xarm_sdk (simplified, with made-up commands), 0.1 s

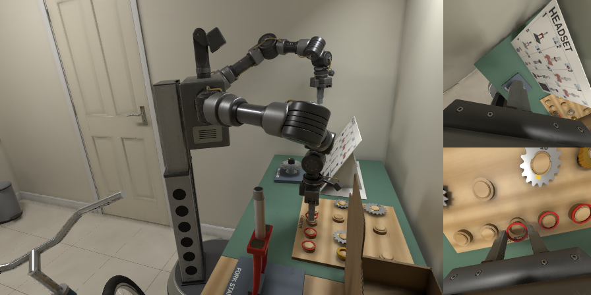R 402 -377 816, 0 0 -100, -42 -91 0, 42. L 631 139 1124, 0 0 -100, 30 -95 0, 0. Base. Camera 79 -1183 1390, 2 94 -33, 100 -5 -8
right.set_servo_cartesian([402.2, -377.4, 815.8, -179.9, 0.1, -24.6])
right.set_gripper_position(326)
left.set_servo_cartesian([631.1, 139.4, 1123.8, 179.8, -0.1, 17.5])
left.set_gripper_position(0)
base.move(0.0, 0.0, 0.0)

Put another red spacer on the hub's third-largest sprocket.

right.set_servo_cartesian([404.7, -360.6, 863.5, -179.9, 0.1, -24.3])
right.set_gripper_position(237)
left.set_servo_cartesian([630.8, 139.8, 1123.9, 179.8, -0.2, 17.5])
